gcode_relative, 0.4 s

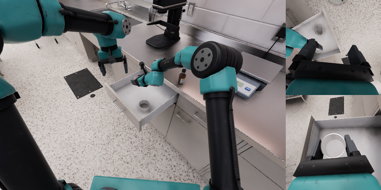R 716 95 188, 53 68 -50, 79 -61 -1, 60. L 525 169 402, -14 -10 -98, -17 98 -8, 94. Camera 49 5 762, 67 5 -74, 7 -100 0

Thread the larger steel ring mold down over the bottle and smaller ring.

T1 G91 G1 X-2.2 Y-72.7 Z63.0 A0.3 B-0.1 C-3.7 S50.1
T2 G91 G1 X38.6 Y-28.3 Z-81.2 A-5.4 B11.7 C11.6 S94.0
